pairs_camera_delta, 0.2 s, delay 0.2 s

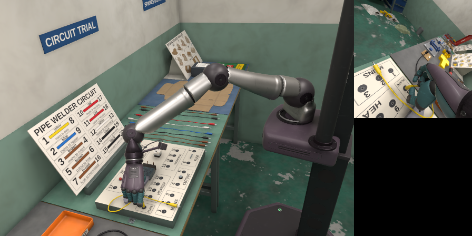R -124 291 990, 6 87 50, 0 50 -87, 6, tips 17 32 106, 18 62 108, 6 43 74, -10 40 67, -21 39 60. Base. Camera 1591, -7 -86 -50

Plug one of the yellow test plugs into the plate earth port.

position x=-4 y=+0 z=+0 grip=-6 thumb thumb_x=+0 thumb_y=+4 thumb_z=+0 index index_x=+1 index_y=-7 index_z=+0 middle middle_x=+0 middle_y=+0 middle_z=+0 ring ring_x=+1 ring_y=+0 ring_z=+0 little little_x=+0 little_y=+0 little_z=+0 | base forward=+0 left=+0 turn_left=+0.0
